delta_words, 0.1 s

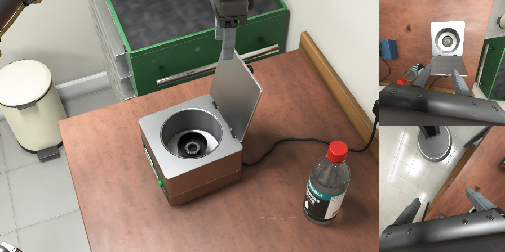R -294 709 225, 0 100 0, 43 0 90, 110. L 29 695 710, -5 99 -14, -17 13 98, 50. Camera 1064, -4 80 60, 100 5 0

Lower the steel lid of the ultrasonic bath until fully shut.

R right 0 tipaway 0 L right 34 down 26 away 25 tipnear 2 ccw 9 tipleft 1
